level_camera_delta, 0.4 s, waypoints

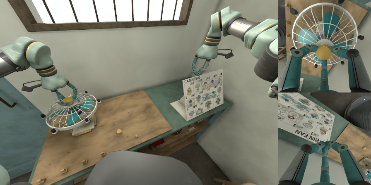R 343 258 488, 0 100 0, -92 0 -38, 0, tips 0 -6 146, 7 5 147, -6 6 147. L -375 339 348, 1 100 0, -96 1 29, 38, tips 0 25 146, 25 -14 146, -23 -14 146. Base. Camera 593, 0 64 77, 100 0 0

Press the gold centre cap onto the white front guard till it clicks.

R500500500500500500500t500504498i494497497m505498497 L498508502500500501485t500475486i468519480m531519479 B500500500
